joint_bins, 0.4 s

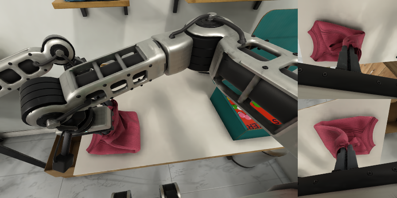R joints 89 -10 -96 100 -102 95 -69, 304 99 892, 22 -12 -97, 2 99 -12, 3. L joints 67 40 -69 106 -91 86 60, 406 96 892, -11 -32 -94, -1 -95 32, 4. Torso joints 377. Base. Head -8 50. Camera 116 -10 1246, 64 -9 -77, -14 -99 0

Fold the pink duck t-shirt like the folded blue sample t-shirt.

117 111 114 104 119 118 122 2 111 142 127 124 125 112 106 1 128 128 128 128 128 128
